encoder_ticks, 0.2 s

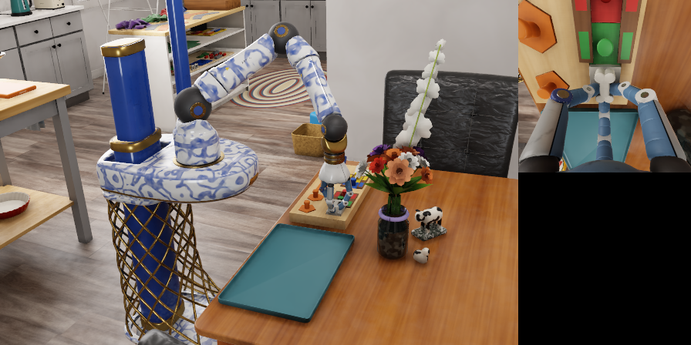R joints -47 56 -50 113 65 46 -14, 479 59 792, 0 1 -100, 87 -49 -1, 15, tips 0 -15 146, 13 8 146, -14 8 146. Torso joints 532. Base. Camera 943 -1433 1604, -39 83 -41, 91 40 -6
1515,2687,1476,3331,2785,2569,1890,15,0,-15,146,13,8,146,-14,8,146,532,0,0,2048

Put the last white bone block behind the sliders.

1522,2693,1485,3330,2793,2562,1883,0,0,-12,145,9,5,144,-10,5,144,532,0,0,2048
